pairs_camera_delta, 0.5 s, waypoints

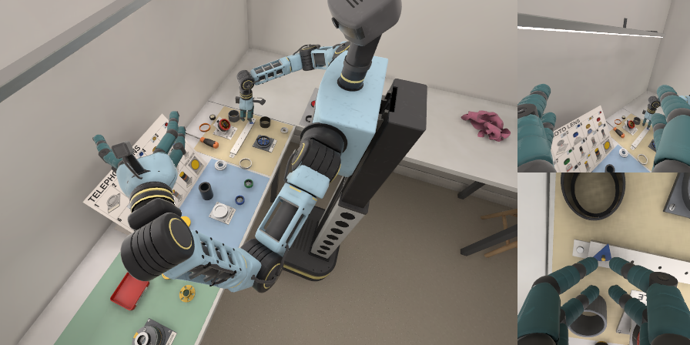R -58 -283 1268, 0 56 83, -16 82 -55, 11, tips 19 -14 131, 19 14 130, -19 13 130, -19 -13 130. L -210 -65 447, -37 -73 58, 93 -34 16, 112, tips 19 66 131, 19 -66 131, -19 -66 131, -19 66 131. Base. Camera 937, 0 -56 -83

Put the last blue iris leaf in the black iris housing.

R: position x=+0 y=+10 z=+13 rotation rx=+0.0 ry=-0.2 rz=-0.4 grip=-8 thumb thumb_x=+0 thumb_y=+4 thumb_z=-1 index index_x=+0 index_y=-5 index_z=-1 middle middle_x=+0 middle_y=-5 middle_z=-1 ring ring_x=+0 ring_y=+5 ring_z=-1 | L: rotation rx=+0.0 ry=-0.1 rz=+0.1 | base forward=+0 left=+0 turn_left=+0.0
